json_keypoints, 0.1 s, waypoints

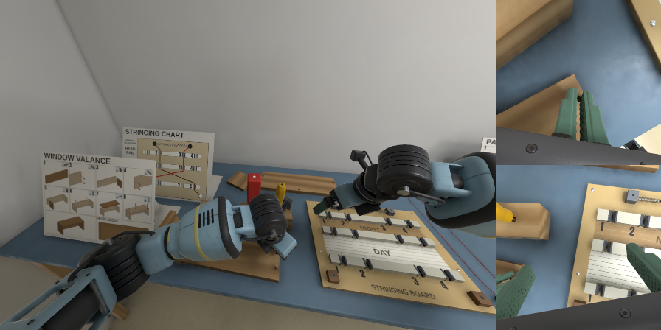R 449 -290 183, 42 5 -91, 14 -99 0, 110. L 416 -125 56, 16 -25 -96, -83 -55 0, 6. Base. Camera 159 -9 546, 82 -8 -57, -10 -99 0
{"right": {"points": [398.8, -296.9, 292.2, 440.1, -225.9, 183.2, 457.8, -354.7, 183.6]}, "left": {"points": [397.0, -95.7, 170.8, 405.2, -132.4, 56.1, 426.8, -118.0, 56.0]}, "base": [0.0, 0.0, 0.000]}

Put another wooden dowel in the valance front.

{"right": {"points": [398.7, -296.0, 292.3, 440.1, -225.1, 183.3, 457.7, -353.9, 183.6]}, "left": {"points": [396.7, -95.5, 168.5, 407.8, -129.8, 53.6, 424.4, -118.6, 53.6]}, "base": [0.3, 0.3, 0.000]}
